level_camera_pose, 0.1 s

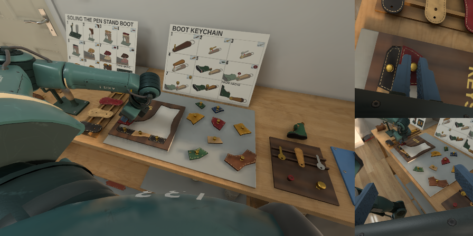R 354 130 18, -67 36 65, 69 -3 72, 110. L -195 440 412, -56 81 17, 30 1 95, 10. Base. Head 32 47. Camera 503, 0 73 68, 100 0 0
R589533254433536565569497572110 L451610353444581517530501595010 B500500500 E500500

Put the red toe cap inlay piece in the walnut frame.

R589533255 L451613353444581518531500595000
